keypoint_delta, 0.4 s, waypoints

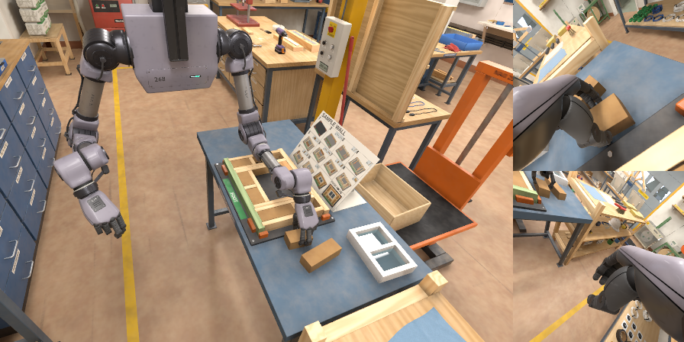R -387 733 564, 0 100 0, 80 0 -60, 29, tips 15 25 124, 22 69 126, 5 68 125, -11 40 66, -27 38 60. L 229 860 674, 0 100 0, -30 0 95, 54, tips 15 -12 124, 24 -81 126, 5 -81 125, -11 -40 66, -27 -38 59. Base. Camera 894, 5 64 77, 100 -8 0

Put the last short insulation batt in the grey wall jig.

R500500500496500503504500497t500500500i500501500m500500500r500500500l500500500 L500495501506500482495500516t503469493i499516497m500515496r500500497l500500497 B500500500
